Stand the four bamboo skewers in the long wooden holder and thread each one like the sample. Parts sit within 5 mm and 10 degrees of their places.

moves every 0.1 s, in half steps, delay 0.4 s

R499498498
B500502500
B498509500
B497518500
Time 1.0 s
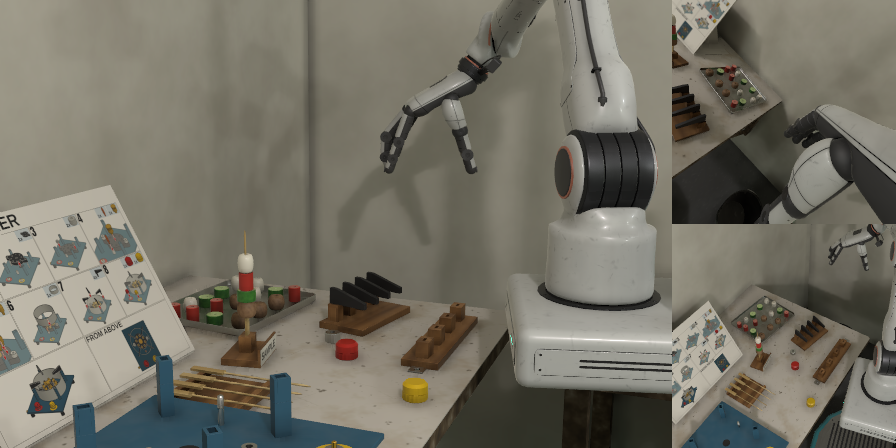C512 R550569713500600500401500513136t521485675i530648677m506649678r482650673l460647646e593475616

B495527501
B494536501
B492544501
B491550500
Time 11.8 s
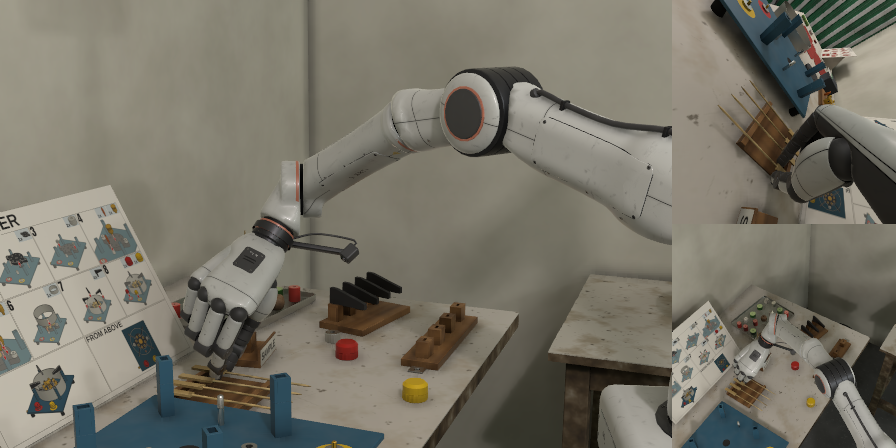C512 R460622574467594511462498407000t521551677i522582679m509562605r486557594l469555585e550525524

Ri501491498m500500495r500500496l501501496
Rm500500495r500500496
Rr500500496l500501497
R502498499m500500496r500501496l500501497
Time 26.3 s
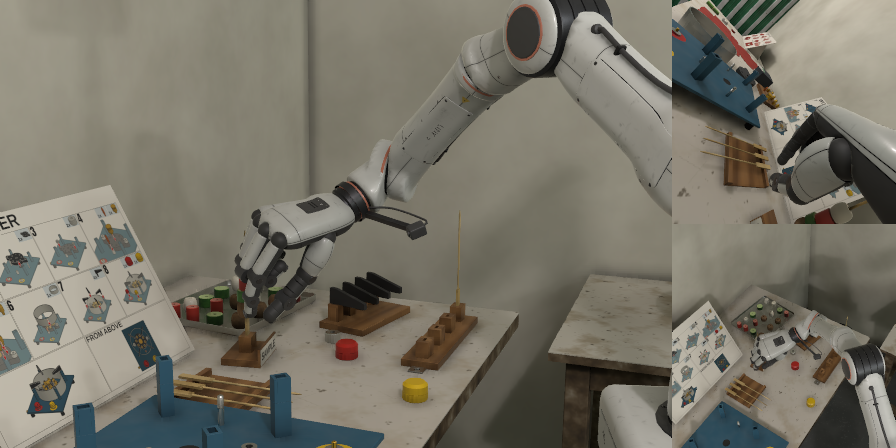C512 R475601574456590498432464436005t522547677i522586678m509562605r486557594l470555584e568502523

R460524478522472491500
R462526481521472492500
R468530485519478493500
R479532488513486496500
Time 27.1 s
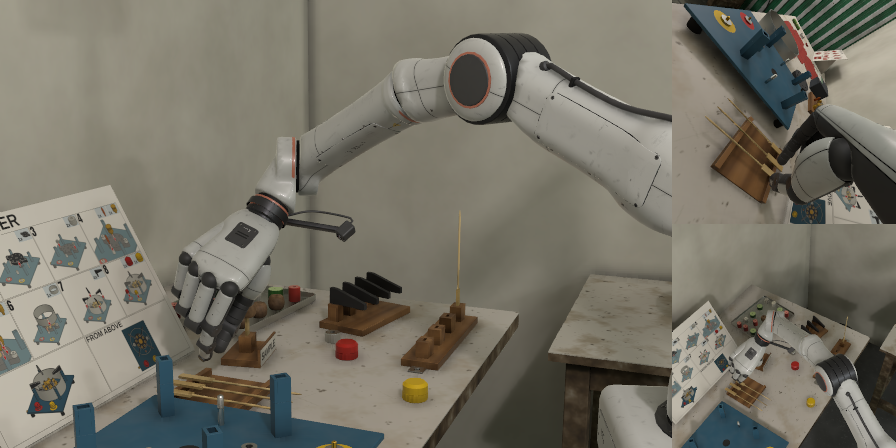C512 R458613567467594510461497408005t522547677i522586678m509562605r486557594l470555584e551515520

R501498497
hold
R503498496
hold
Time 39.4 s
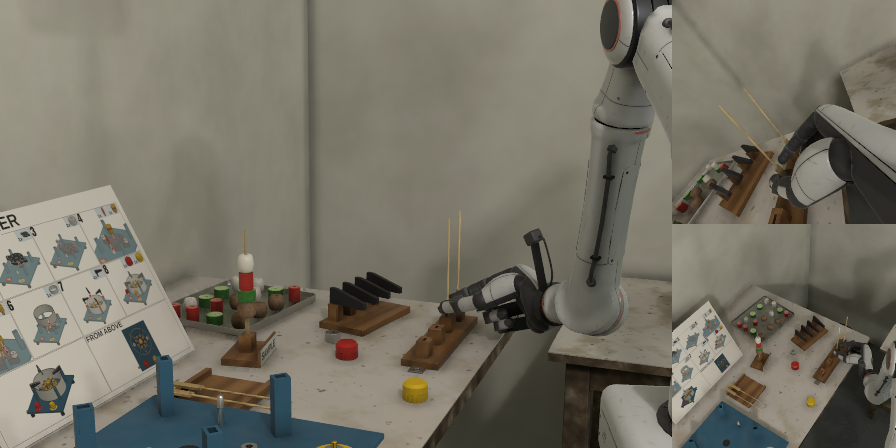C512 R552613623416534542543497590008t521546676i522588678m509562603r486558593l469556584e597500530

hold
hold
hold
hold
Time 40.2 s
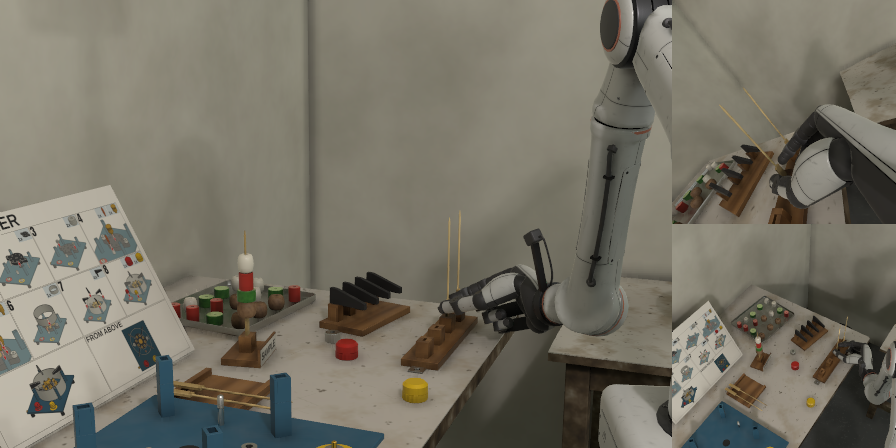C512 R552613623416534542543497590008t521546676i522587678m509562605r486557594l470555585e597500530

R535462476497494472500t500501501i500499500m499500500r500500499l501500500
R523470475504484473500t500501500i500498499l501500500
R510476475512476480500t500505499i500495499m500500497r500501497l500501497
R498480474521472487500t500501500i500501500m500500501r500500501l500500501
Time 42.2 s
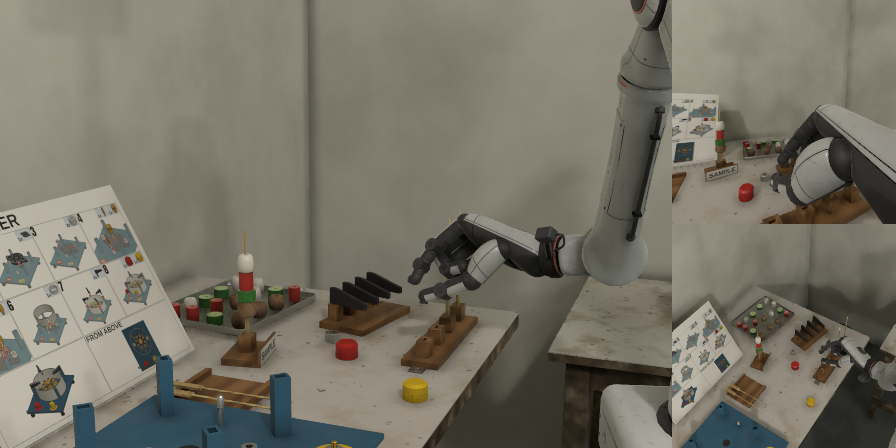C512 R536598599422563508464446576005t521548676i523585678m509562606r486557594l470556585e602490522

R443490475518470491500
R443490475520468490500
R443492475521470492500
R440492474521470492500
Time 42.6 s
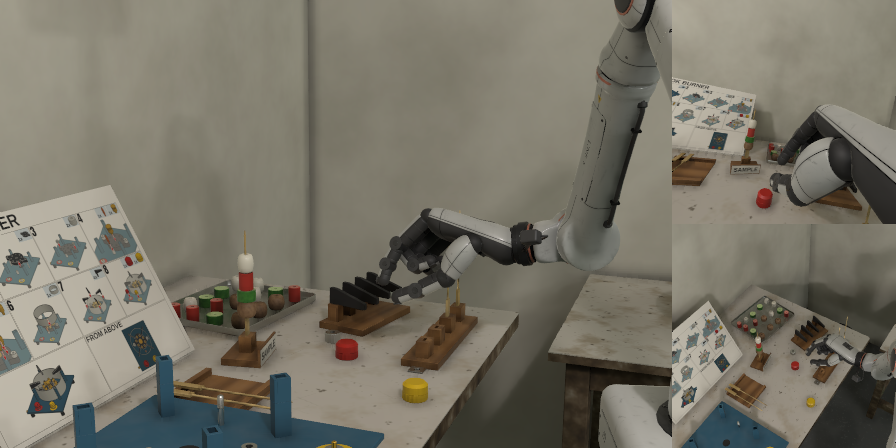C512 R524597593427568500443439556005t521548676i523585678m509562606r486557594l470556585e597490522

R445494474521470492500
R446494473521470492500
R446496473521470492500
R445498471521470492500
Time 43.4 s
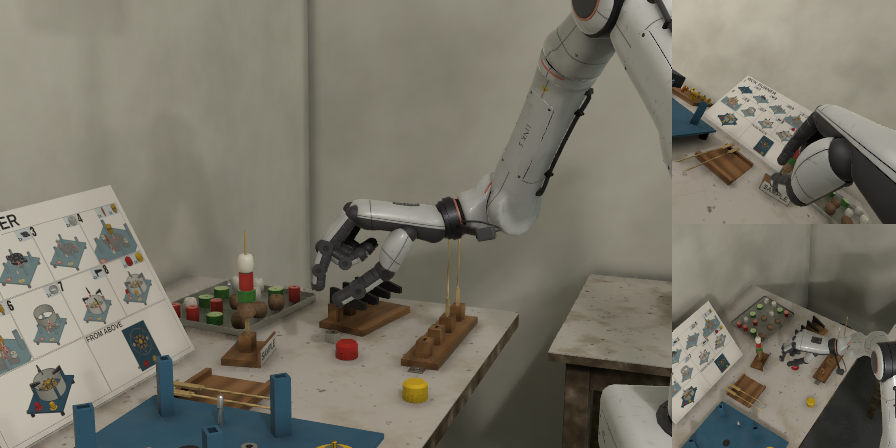C512 R500595583440580492420441505005t521548676i523585678m509562606r486557594l470556585e585492521

R453508472521468492500
R452510471521468494500
R454512471521470494500
R454514471521470492500
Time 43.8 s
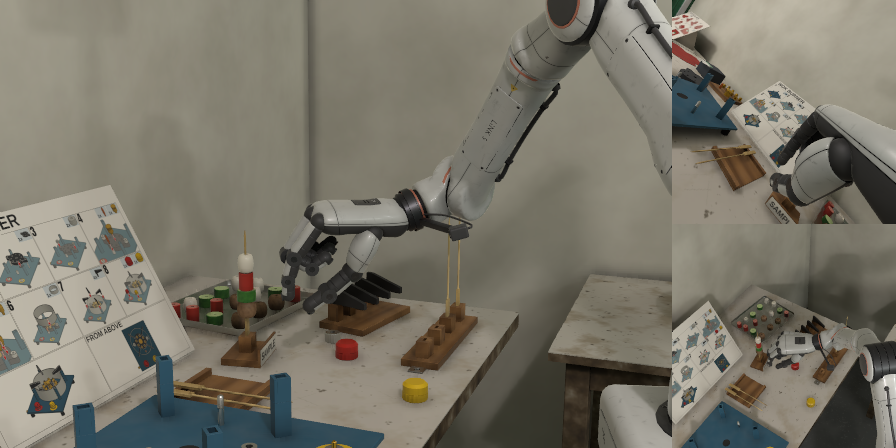C512 R489597577448585492418447478005t521548676i523585678m509562606r486557594l470556585e578494521

R455514473521470492500
R458516474519470493500
R457516472521470494500
R458518474521470494500
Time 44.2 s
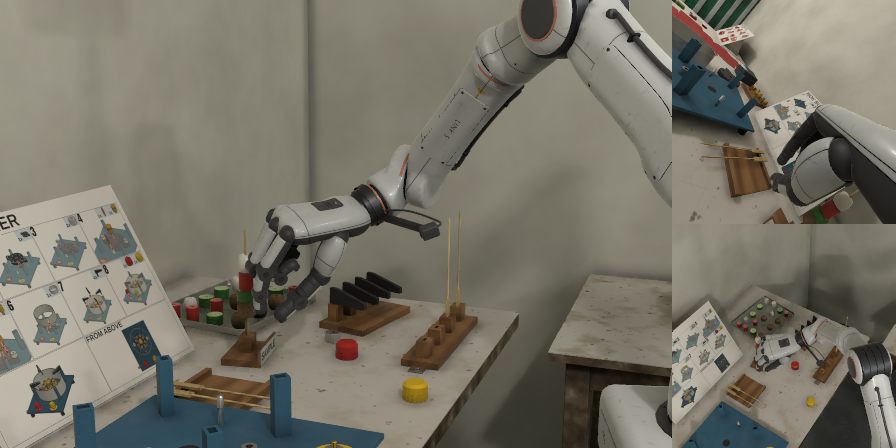C512 R479599571455589494424458451005t521548676i523585678m509562606r486557594l470556585e570498520

R458518474521470494500
R459520476521472494500
R457520477523472493500
R459524476523472493500
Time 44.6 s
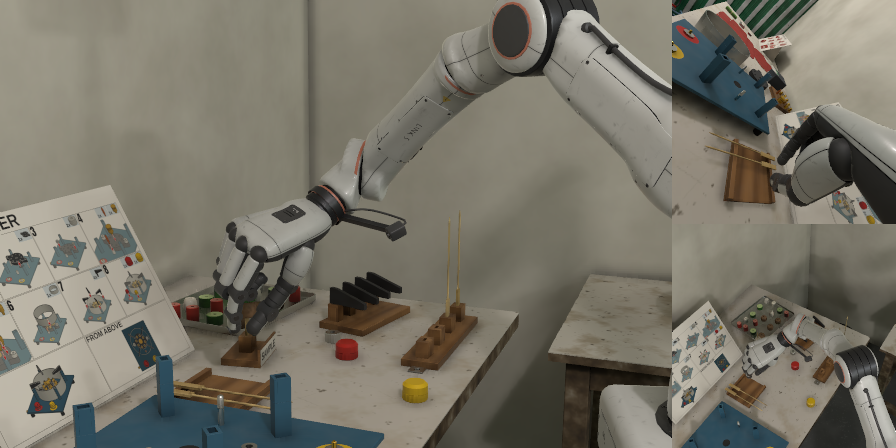C512 R469604566461592499435472429005t521548676i523585678m509562606r486557594l470556585e562502519

R466528481518476496500
R478528487513484498500
R489518492508492498500
hold
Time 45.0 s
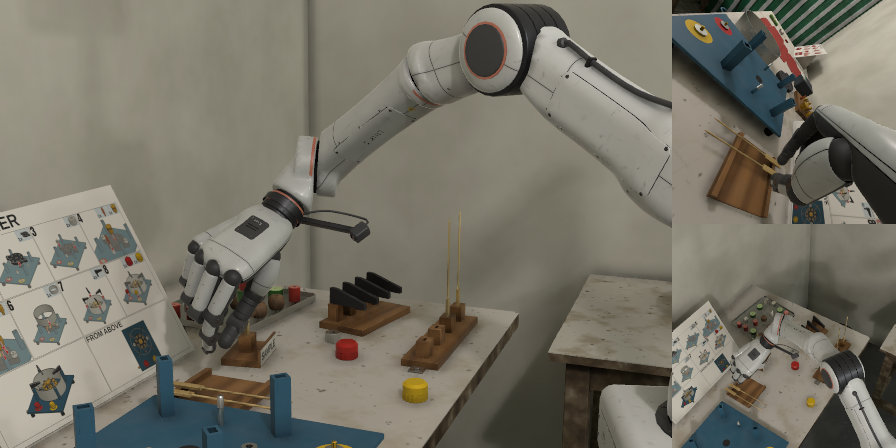C512 R460609562466594506452488413005t521548676i523585678m509562606r486557594l470556585e554508517

hold
hold
hold
hold
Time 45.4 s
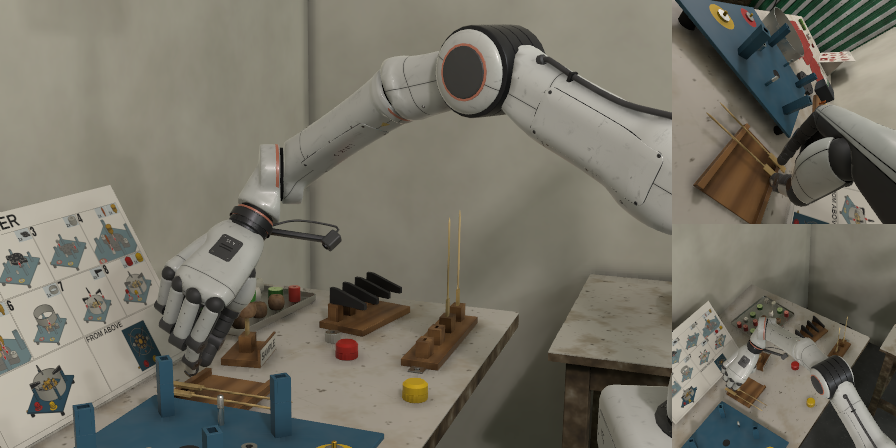C512 R454615559468594511463499407005t521548676i523585678m509562606r486557594l470556585e548513516

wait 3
R503514496499498503500
R502530495499496503500
R503534496
R500522500
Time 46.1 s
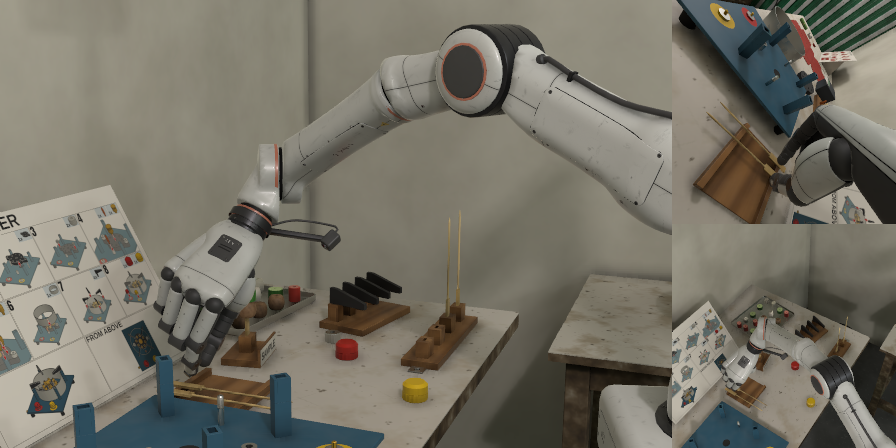C512 R454615559468594512463499407005t521548676i523585678m509562606r486557594l470556585e548513516

R503518501
R504514503
R503506501
hold
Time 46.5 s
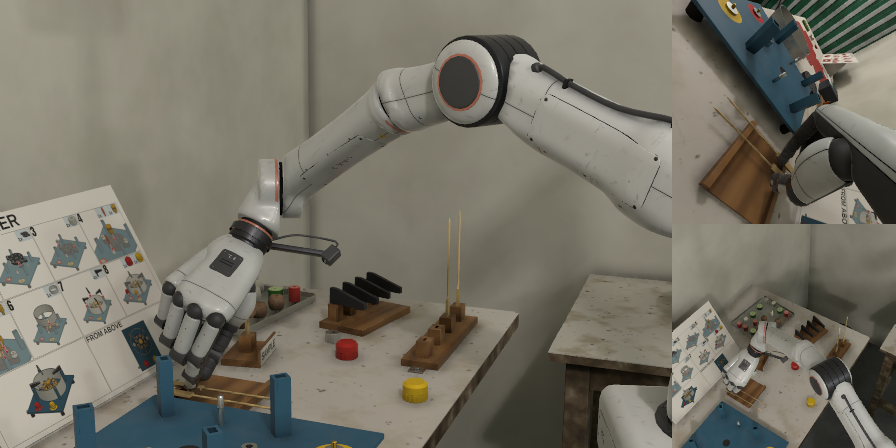C512 R454620559467594511465498406005t521548676i523585678m509562606r486557594l470556585e547516517

Rt500498501
R502502499
Rt500501501i499499501
Rt501504500i500497500
Rt500505500i500496500
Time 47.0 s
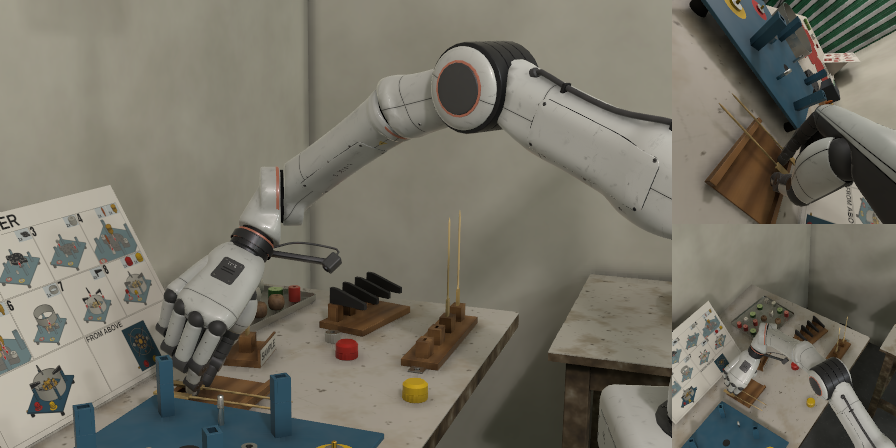C512 R454623559467594511465498406004t521549676i523585678m509562606r486557594l470556585e547518518

R503502496t501505500i501494500
R503500496t501505500
Rt501503499i500497499m500500499r500500499l500500499
Rt501507497i501495497m500499495r500500496l501500496
hold
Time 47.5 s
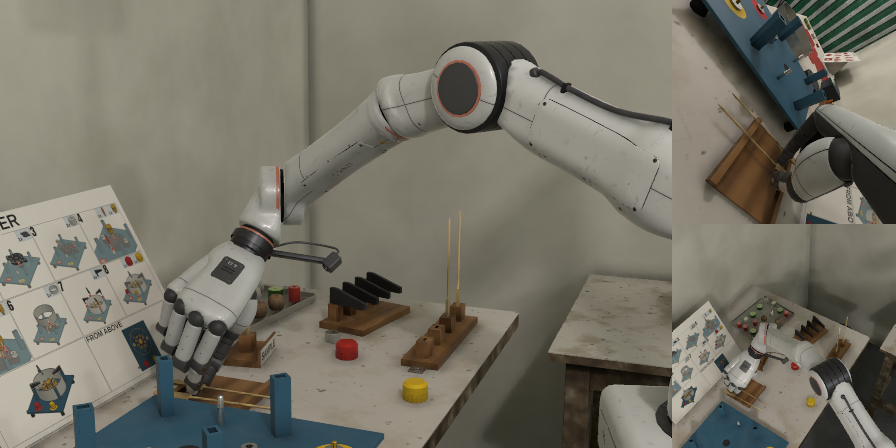C512 R454622560467594511465498406000t521551677i522583678m509562606r486557594l470556585e547518518

Rt501509498i501493498m500500495r500500496l501501496
Rm500500495r500500496l501501496
hold
Rt502508498m500500496r500501496l500501497
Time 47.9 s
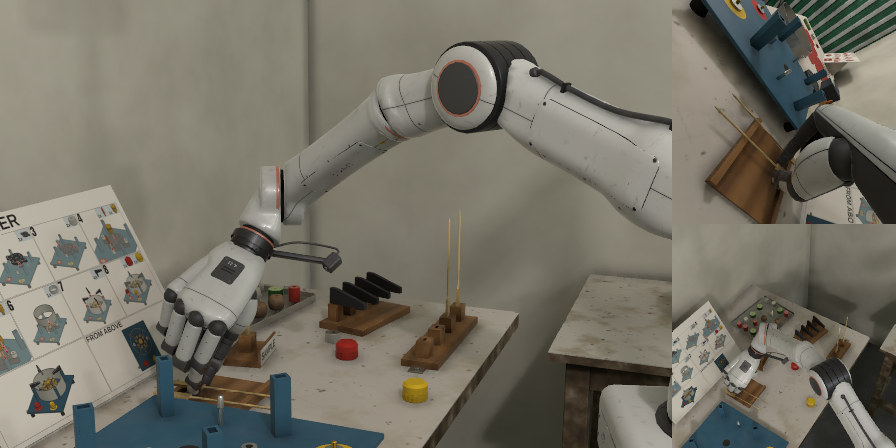C512 R454622559467594511465498406000t521552677i523581678m509562603r486557592l470556582e547517518

Rm500500496r500501496l500501497
R502498499
Rm500500496r500501497l500501498
R502494499t502507498m500501497r499502498
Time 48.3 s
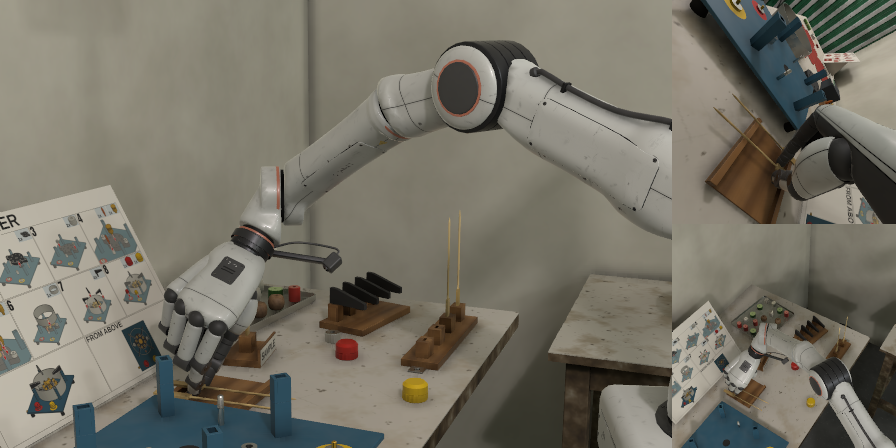C512 R454622559466594511465498406000t520553677i523581678m509562598r486557587l470557578e547517518

R501472497t502505499i501495499m500501499r499502500
R502448499498502501500m500500502r500501501l501499502
R508442503491510504500t501506499r500500502
R516452505481520507500m500499503r500499502l501499502
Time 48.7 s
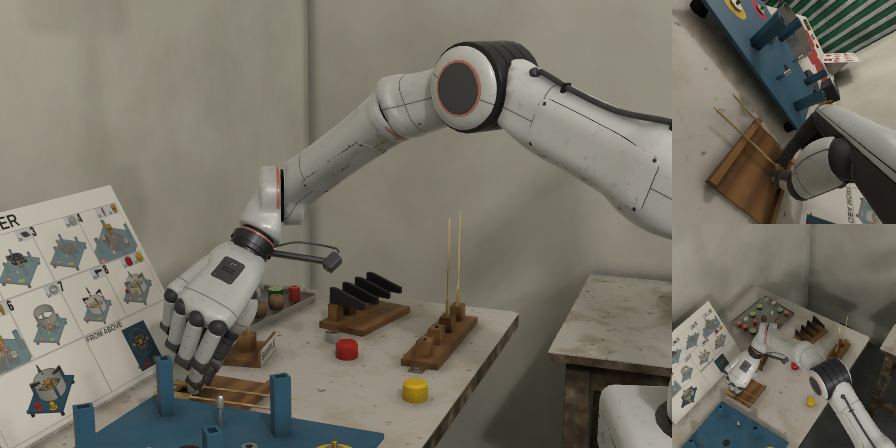C512 R454622559467594511465498406000t521553677i523581678m509562593r486558583l469558575e547517518

R518464509477526507500
R519470511475526508500
R521474512475526508500
R522476513475528508500t500506498i500493498
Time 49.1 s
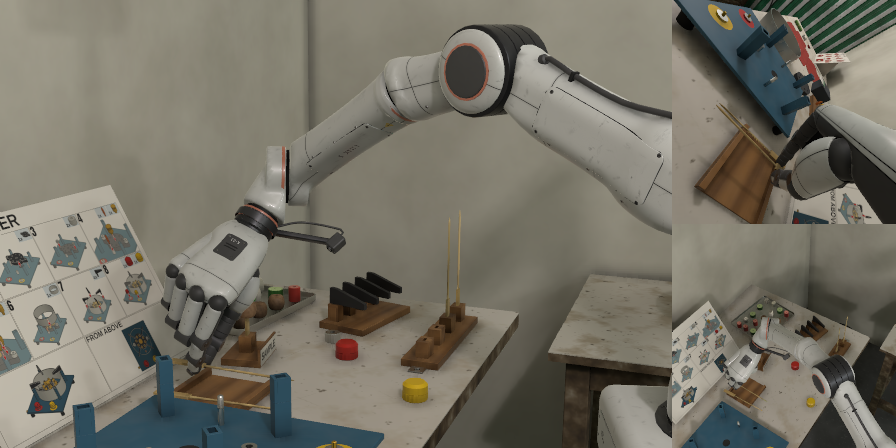C512 R455613560465593508460493409000t521553677i523582679m509562595r486559584l470557576e549513517

R525476514476528510500i501493498m500501499
R528478515476528510500t501507498i501492498m500501498r500501499l500501499
R530480516476528510500t501508497m500501497r500501498
R530480516476528510500r500501497l500501498
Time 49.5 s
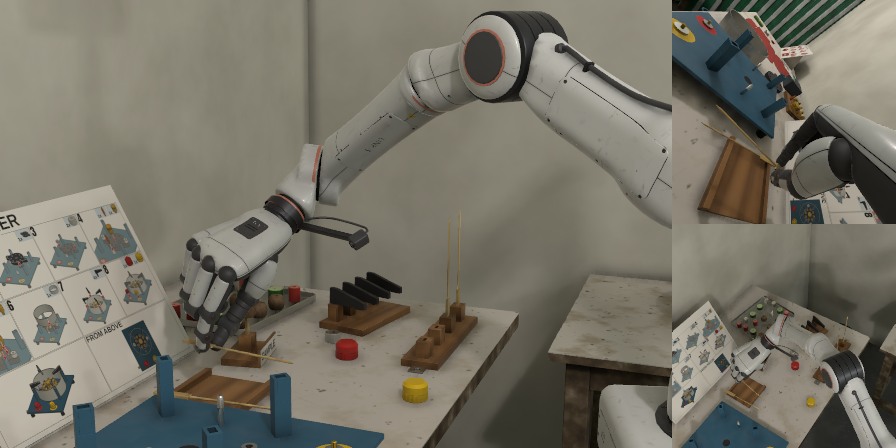C512 R459607562461592498444475421000t521553677i523582679m509562596r486558585l470557577e555509519

R533482517478528509500i501492497m500500498
R536480518478528509500t501508498r500501498
R538480519476528510500
R538484519475528508500
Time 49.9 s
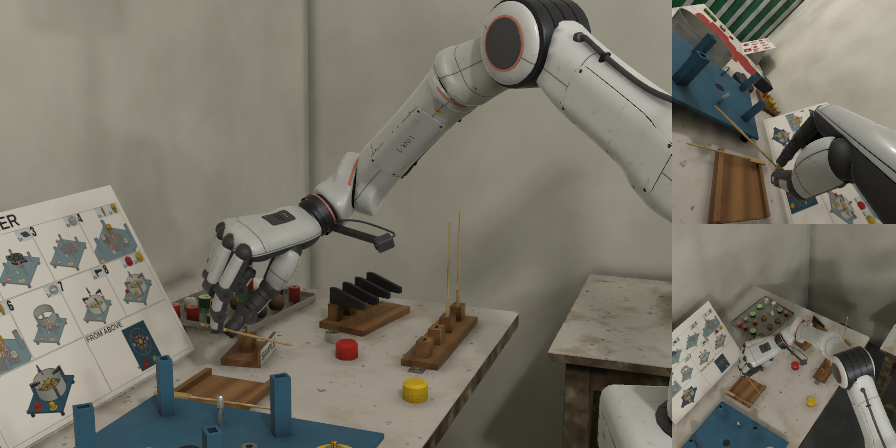C512 R465602565453588491432458441000t521553677i523581679m509563594r486559584l469558576e561505521

R537484520477528507500
R537484520478528509500
R537486520478528509500
R537486520475528508500
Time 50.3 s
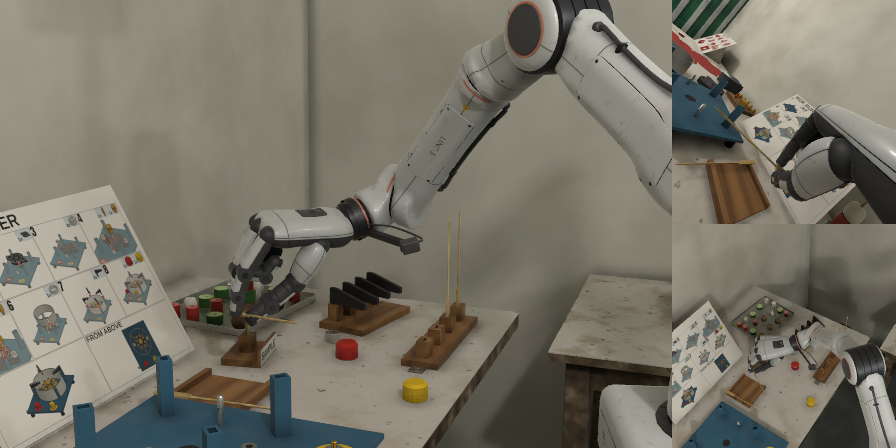C512 R472598570445582487425444466000t521552677i523581678m509563593r486560582l469558575e568502522

R537488520475528508500
R539490521477528507500
R539490521477526507500
R539492521478526509500
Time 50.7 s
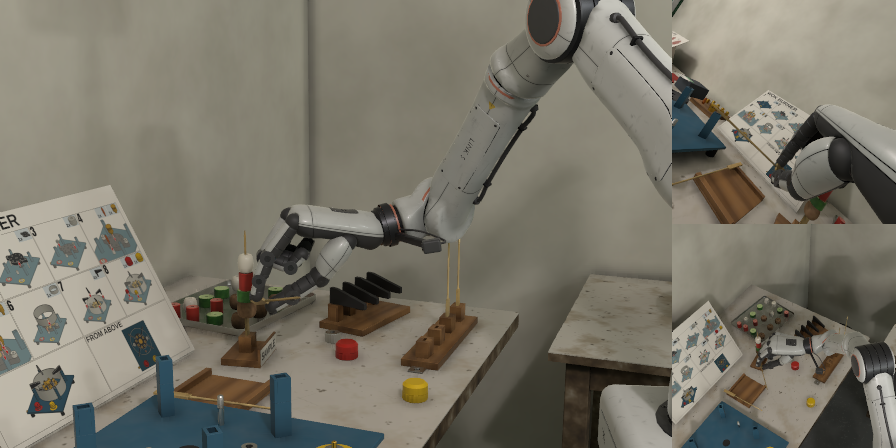C512 R479595574437576485424435493000t521552677i523581678m509563593r486560582l469558575e574498523

R541492520476528510500
R543492519476528510500
R544494521475528508500
R544498521477526507500
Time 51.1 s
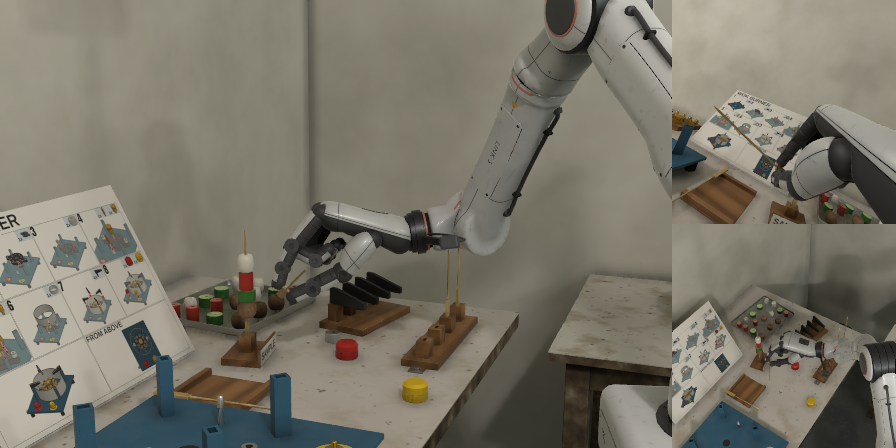C512 R487593579429569485430432521000t521552677i523581678m509563593r486560582l469558575e579496523

R544498521478526509500
R545498522478528509500
R547498521476528510500
R546500520478528509500
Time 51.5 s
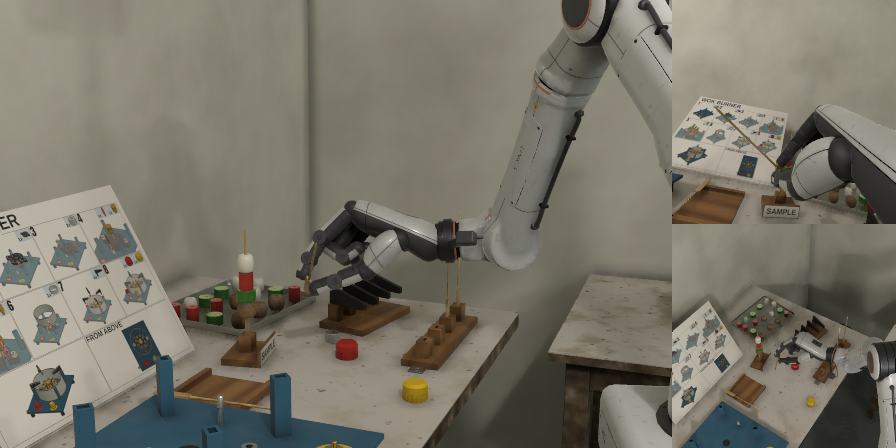C512 R496591584421561489442433547000t521552677i523581678m509563593r486560582l469558575e584494523

R547502521478528509500
R545504522478528509500
R547506521476528510500
R546506520476528510500
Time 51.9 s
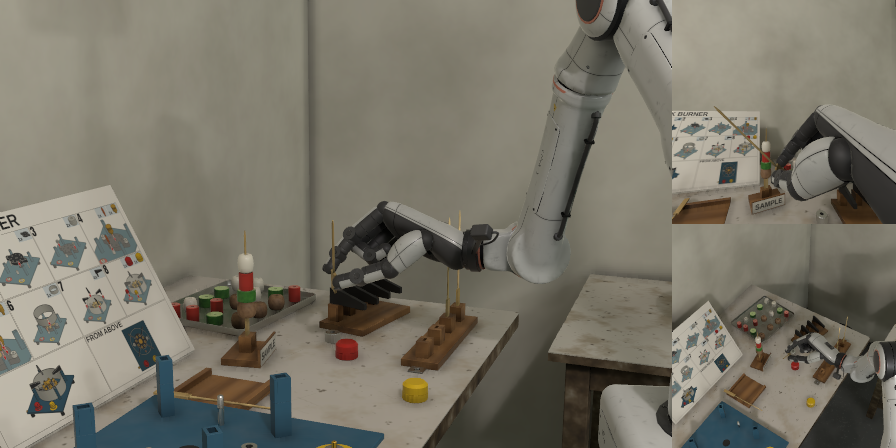C512 R506591590415553495459440568000t521552677i523581678m509563593r486560582l469558575e587492522

R546506520478528509500
R546508520478528509500
R543510519476528510500
R543512519476528510500
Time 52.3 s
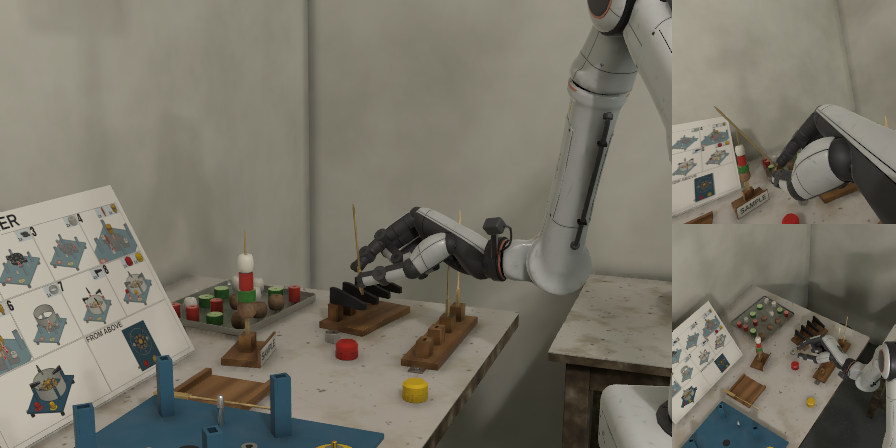C512 R516592596411546505479451585000t521552677i523581678m509563593r486560582l469558575e590491522

R542512517478528509500
R544514516476528510500
R542516512477526512500
R544520512479528511500
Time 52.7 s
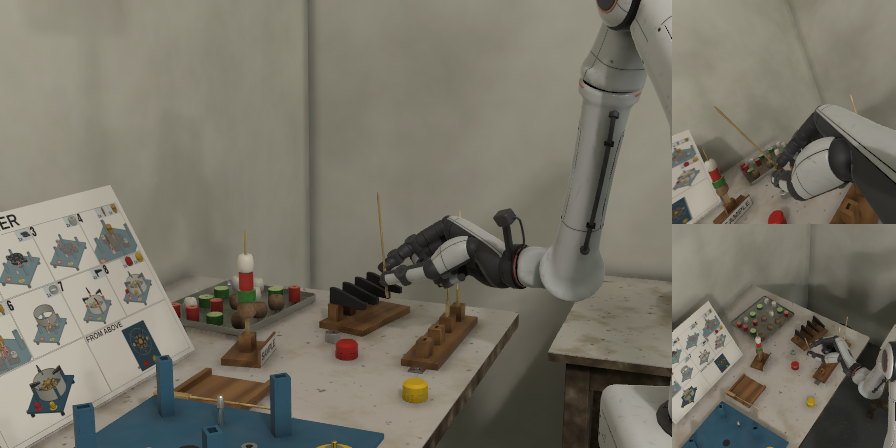C512 R525594601410540515501467594000t521552677i523581678m509563593r486560582l469558575e592489521

R546524511479528511500
R544526507479526511500
R538532504482524509500
R528532502487518506500
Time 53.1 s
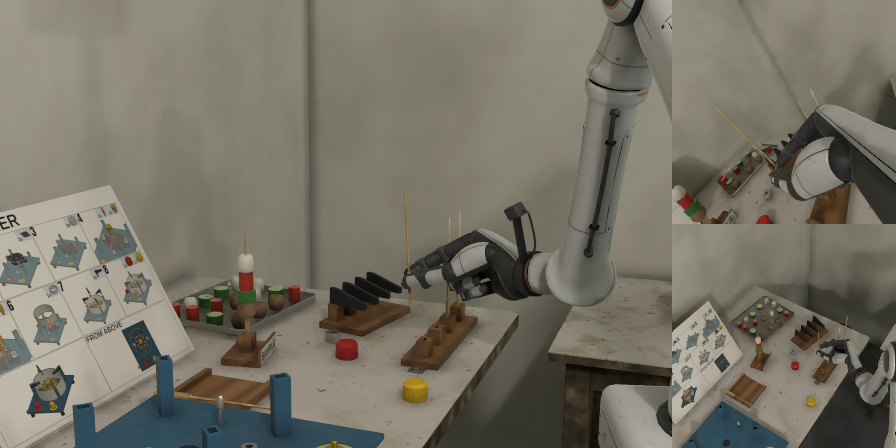C512 R535597605410536527523486596000t521552677i523581678m509563593r486560582l469558575e593488520

R513520500
R504506498498502501500t502507498i501494498m500500499l501500499
Rl501500500
Rt502506499i501496499m500500502r500499502l501500501
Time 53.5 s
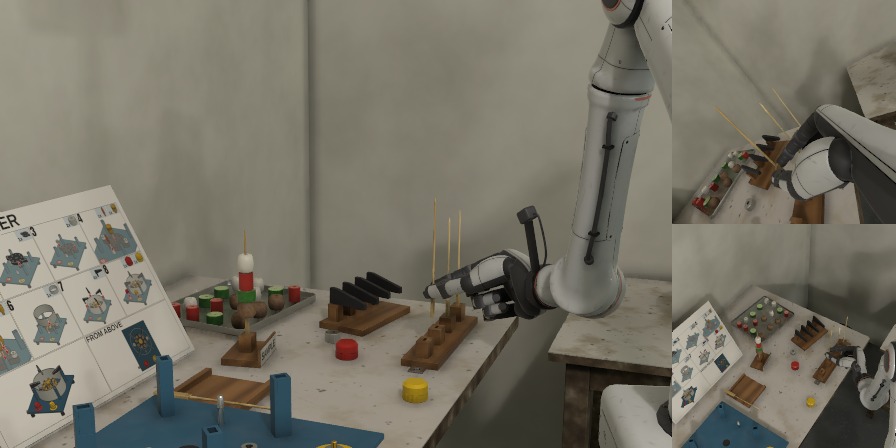C512 R545604608414533538541502591000t521552677i523581678m509563593r486560582l469558575e593489520

Rm500499503r500499503l501499502
Rm500499503l501499503
R499498498i500494498m500499502
R497498499
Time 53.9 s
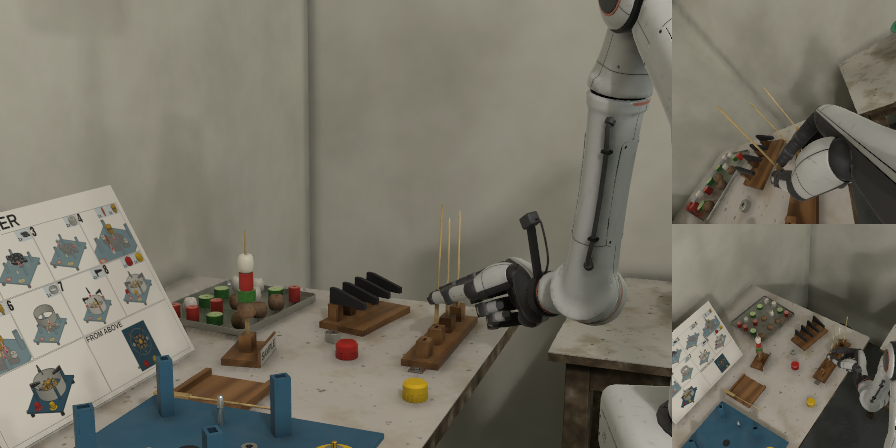C512 R546605608414533539543504590000t521553677i523581678m509563592r486560582l469558574e593490521

hold
hold
hold
R501502497505502497500
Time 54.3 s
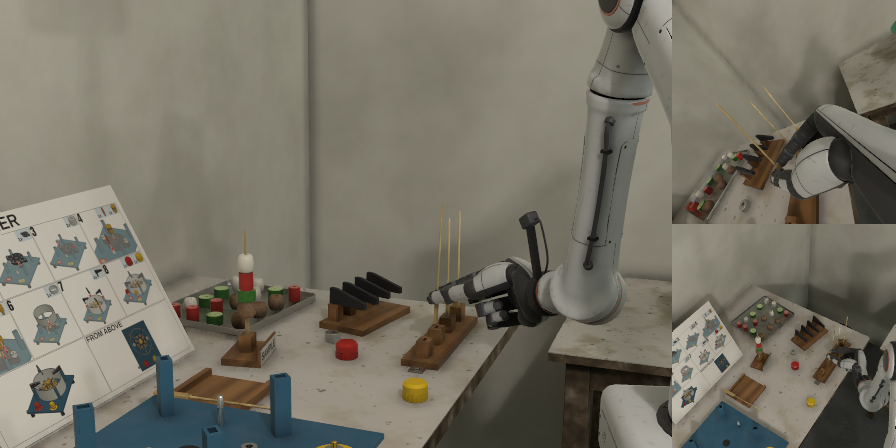C512 R546605608414533539543504590000t522553677i523582679m509562595r486559585l470557577e593490521

R503506496508502494500
R501508497
R501508497t500506498m500500501r500499501
R499508498
R499508498
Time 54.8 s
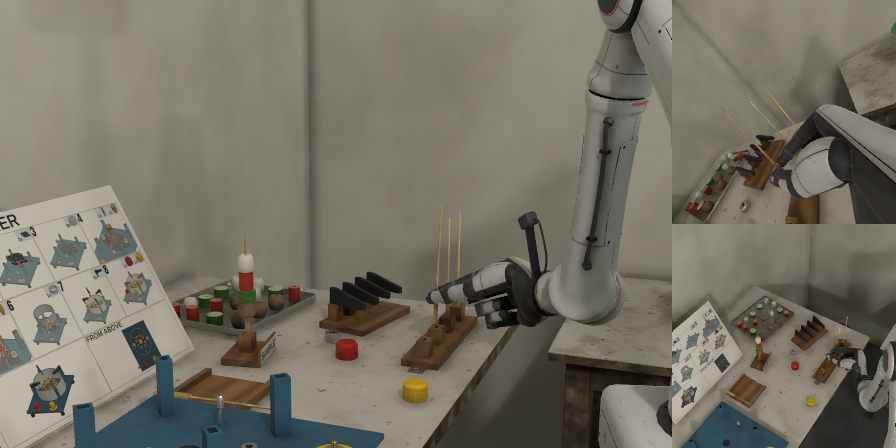C512 R546606608415533540543502590000t522553677i522582678m509562596r486559585l470557577e593491522

hold
hold
hold
R501512497504500498500
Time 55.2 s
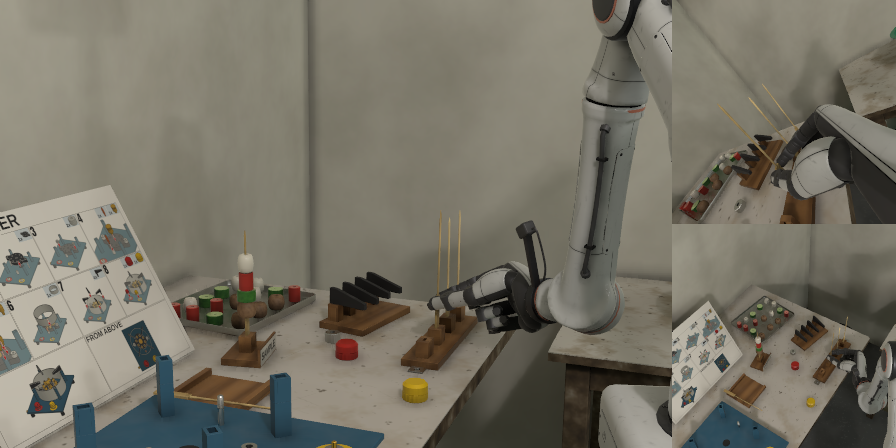C512 R546608608415534541544500590000t521553677i522582678m509562596r486558586l470557577e592492523

R500526496505500497500
R498526496
R499516498503500501500t500504499i500496499
R501508497t500501500i500499500
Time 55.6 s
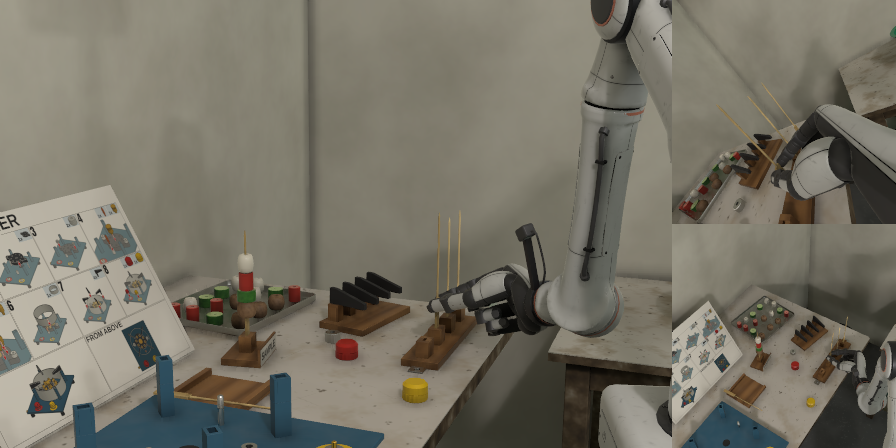C512 R546609608415534541543500590000t521553677i522582678m509562597r486558586l470557578e592493524

R501502497t500499500i500501500
Rt500499500i500501500
Rt500498500i500502500
Rt500497500i500503500
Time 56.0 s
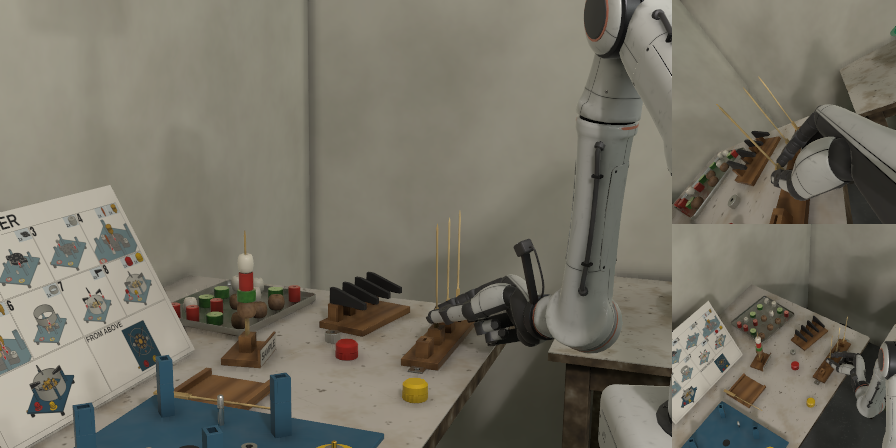C512 R546614608416534542543497590000t521553677i522582678m509562597r486558586l470557578e591498528

Rt500493500i499506500m500500501r500500501l500500501
Rt500495499i499504499m500500503r500500503l500499502
Rl500499502
Ri500500499m500500503r500500503l500500502
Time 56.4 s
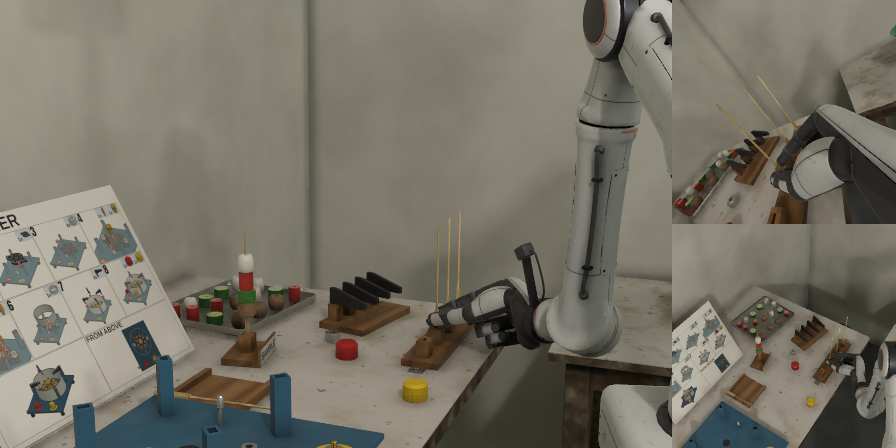C512 R546614608416533542543497590000t521551677i522583679m509562597r486558586l470557578e591498528

Ri500500501m499500503r499500503l500500502
Rm499500503l500500502
Rm499500503r500500503l500500502
Ri500499499m500500503l501500502
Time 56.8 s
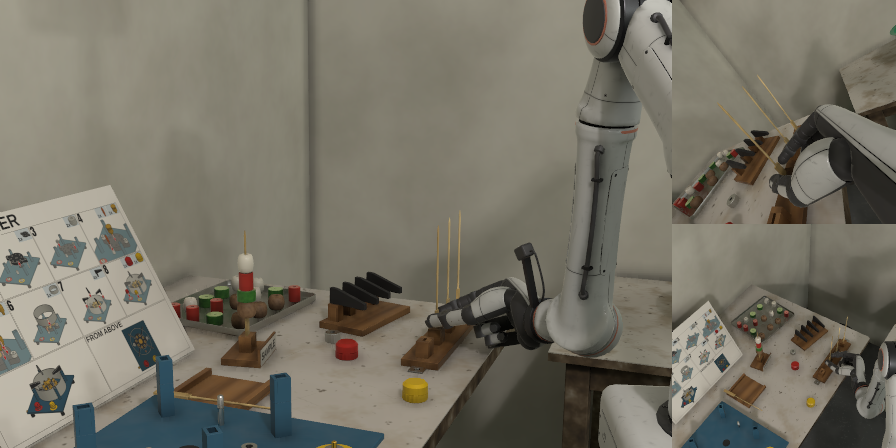C512 R546614608416533542543497590008t521545677i522587678m509562599r486558588l469556579e591498528

Rm500500503r500499502l501500502
Rr500499502
Rl500499501
hold
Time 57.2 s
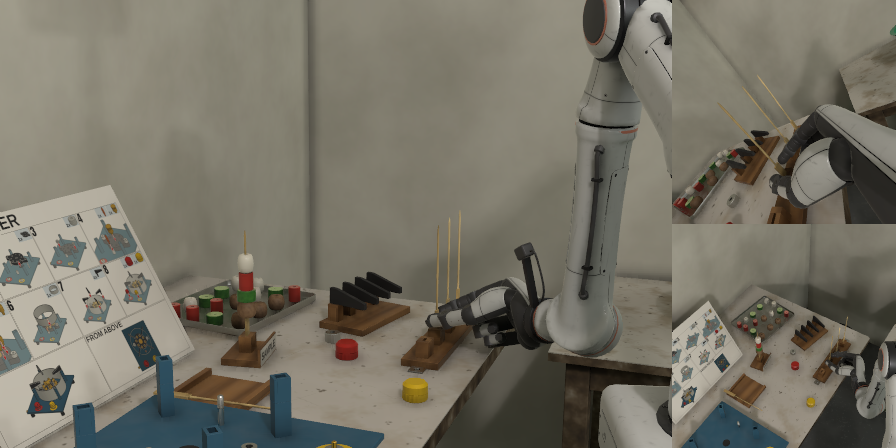C512 R546614608416533542543497590008t521545676i522588679m509562603r486558591l469556582e591498528

R503496496499500498500t500502500i499499500
R518484491496500487500i500498500m500500499r500500499l501500500
R532470484492500475500t500501500i500499500m500500499r499500500
R532464475495492473500t501502500i501498500r500500499
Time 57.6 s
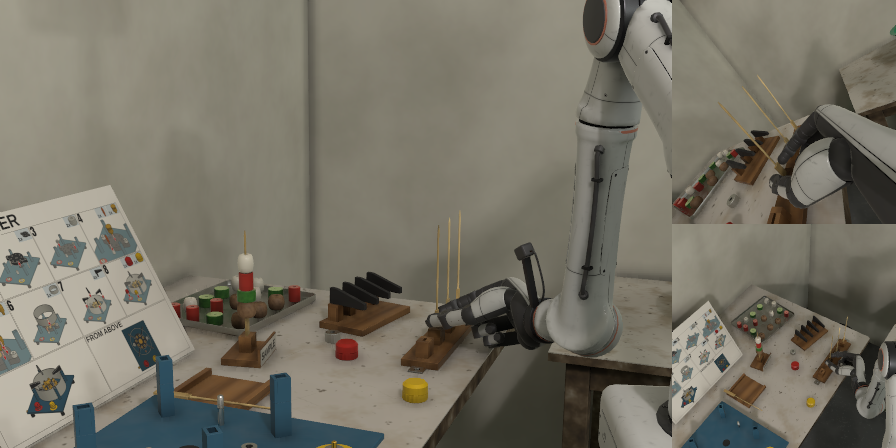C512 R546614608416533542543497590008t521545676i522587678m509562606r486557594l470556584e591498528

R523468470504484476500t501505499i501495499m500500496r500500496l500501497
R508474471513476482500t500501500i499500500m500500501r501500500l500500501
R490478471520470490500t500499501r500500501l500500501
R477480471521466494500i499503501
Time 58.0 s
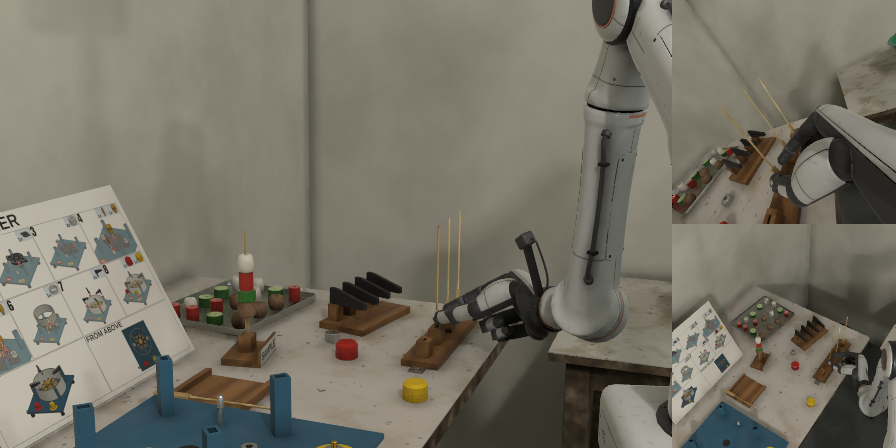C512 R549611606419542541543496590006t521547676i522586678m509562605r486557594l470555584e593491523

R468482471521466494500
R459484471521468492500
R453484470520468490500
R451484469520468490500
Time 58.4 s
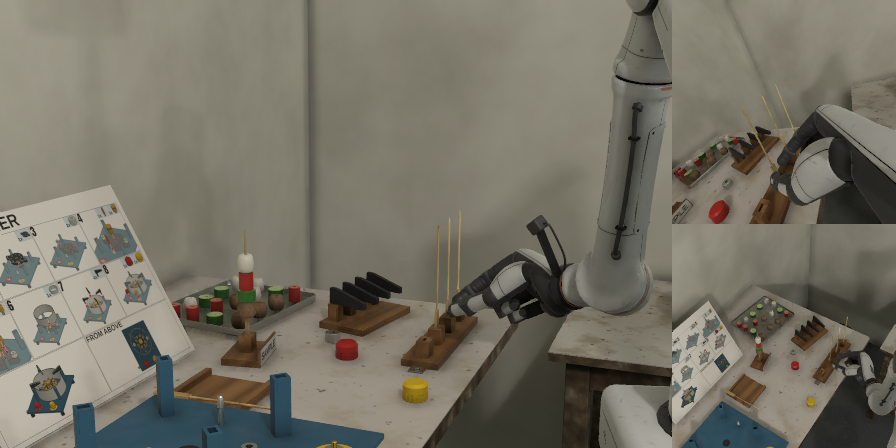C512 R551606599420551532527483595003t522549676i522584678m509562605r486557593l470556584e599486517

R451486469520468490500
R447486471521468489500
R445486471521468489500
R445486474521468492500
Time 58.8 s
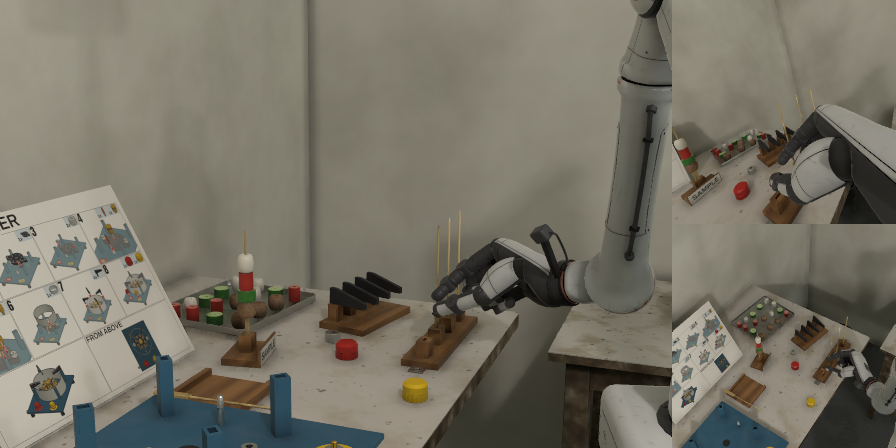C512 R543603593418553521503468595005t522548677i522586678m509562606r486557594l470556584e600486518

R444488477519468493500
R441490476521466492500
R442488478521468492500
R444490477519468493500
